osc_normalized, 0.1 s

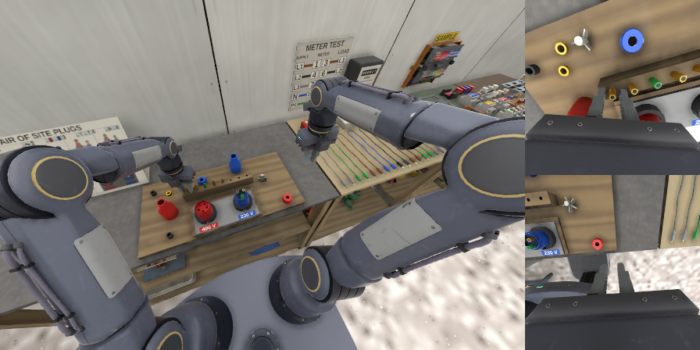R 371 -313 249, 0 0 -100, 0 -100 0, 17. L 517 129 88, 0 0 -100, -37 -93 0, 24. Base. Camera 44 -26 677, 58 -21 -78, -34 -94 0

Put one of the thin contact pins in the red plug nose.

[0.000, 0.000, 0.000, 0.000, 0.000, 0.000, 0.70, 0.000, 0.000, 0.000, 0.000, 0.000, 0.000, 0.98, 0.000, 0.000, 0.000]
